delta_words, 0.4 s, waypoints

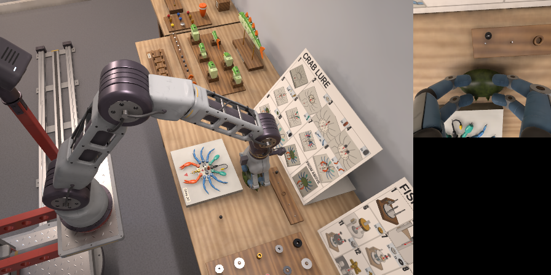R 159 916 490, 0 100 0, 27 0 -96, 32, tips 19 -24 130, 18 24 131, -18 24 130, -18 -24 130. Camera 929, 1 82 58, 100 -1 0

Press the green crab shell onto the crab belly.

R right 6 down 1 away 27 close 1t500500500i500499500m500499500r500500500
